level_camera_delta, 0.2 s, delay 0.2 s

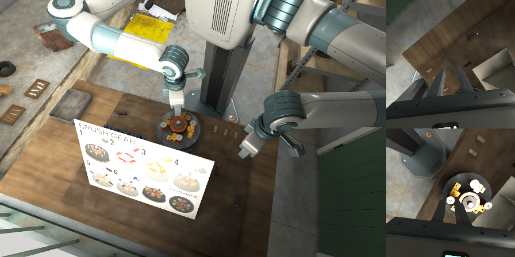R -42 635 385, 0 100 0, 10 0 -99, 23. L 202 583 198, 0 100 0, -70 0 -72, 33. Base. Camera 746, 3 90 43, 100 -3 0

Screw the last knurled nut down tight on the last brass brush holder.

R500499500499478500510 L500500500 B500500500
